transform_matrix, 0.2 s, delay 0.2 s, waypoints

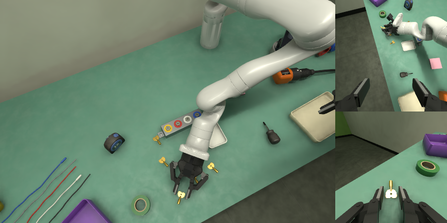R 746 -144 22, 86 10 -50, 11 -99 0, 32. L 507 109 309, 23 -33 -92, -81 -58 0, 85. Camera 814 -117 728, -38 -26 -89, -47 88 -6
right matrix: 0.498 0.110 0.860 0.746 0.053 -0.994 0.096 -0.144 0.865 -0.002 -0.501 0.022; gripper: 0.032
left matrix: 0.536 -0.812 0.232 0.507 -0.744 -0.584 -0.325 0.109 0.399 0.002 -0.917 0.309; gripper: 0.085

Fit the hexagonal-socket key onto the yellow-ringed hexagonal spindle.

right matrix: 0.499 0.109 0.859 0.746 0.053 -0.994 0.096 -0.144 0.865 -0.002 -0.502 0.021; gripper: 0.028
